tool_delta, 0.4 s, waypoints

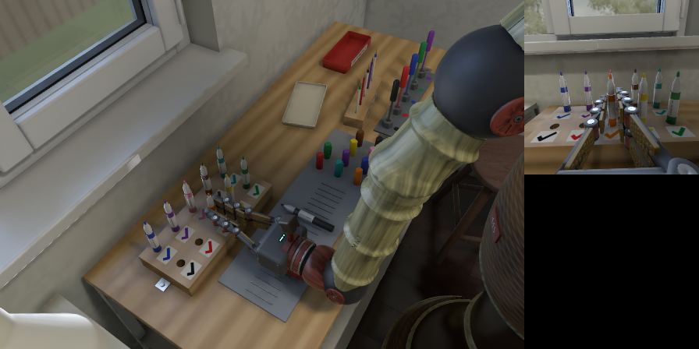R -127 670 488, -83 0 56, 56 -1 83, 14. Camera 755, -4 76 65, 100 6 0

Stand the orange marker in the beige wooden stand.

R500500501500498500510
